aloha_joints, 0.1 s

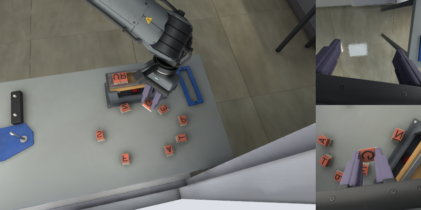R joints 34 57 -82 101 -55 -58 8, 329 -379 936, 18 -37 -91, -91 -42 -1, 25. L joints 79 28 -94 93 -71 -13 -57, 506 91 1130, 11 -13 -99, -49 -87 6, 94. Torso joints 682. Base. Camera 564 -507 1536, -33 22 -92, 45 89 5
[1.371, 0.489, -1.639, 1.616, -1.247, -0.224, -0.995, 1.00, 0.594, 0.994, -1.430, 1.771, -0.965, -1.017, 0.134, 0.26, 0.682, 0.000, 0.000, 0.000]

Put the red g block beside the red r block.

[1.370, 0.489, -1.639, 1.616, -1.247, -0.224, -0.995, 1.00, 0.570, 0.987, -1.365, 1.808, -1.199, -1.015, 0.461, 0.00, 0.682, 0.000, 0.000, 0.000]
